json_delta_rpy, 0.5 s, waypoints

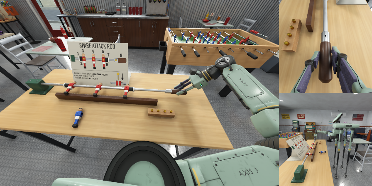R 665 -197 73, -1 65 -76, 100 1 -1, 31. Base. Camera 235 7 494, 67 7 -74, 10 -99 0

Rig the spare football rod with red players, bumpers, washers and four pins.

{"arm": {"position": {"x": -0.1, "y": 2.7, "z": -0.2}, "rotation": {"roll": 0.3, "pitch": 0.0, "yaw": 0.2}, "grip": 0.37}, "base": {"forward": 0.0, "left": 0.3, "turn_left": 0.0}}
